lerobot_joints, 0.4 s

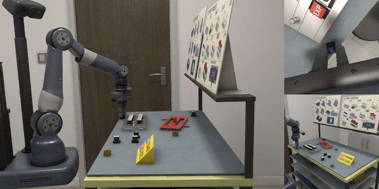R joints -28 18 94 0 67 77, 399 185 33, 0 0 -100, -75 -66 0, 18. Torso joints 363. Base. Camera 351 -1225 342, 11 98 -15, 99 -11 -4
{"j1.pos": -28.5, "j2.pos": 18.3, "j3.pos": 94.1, "j4.pos": 0.2, "j5.pos": 67.5, "j6.pos": 77.4, "grip.pos": 16, "t1.pos": 362.8, "forward.pos": 0.0, "left.pos": 0.0, "turn_left.pos": 0.0}

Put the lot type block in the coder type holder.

{"j1.pos": -28.2, "j2.pos": 17.4, "j3.pos": 92.7, "j4.pos": 0.2, "j5.pos": 69.8, "j6.pos": 74.7, "grip.pos": 9, "t1.pos": 362.8, "forward.pos": 0.0, "left.pos": 0.0, "turn_left.pos": 0.0}
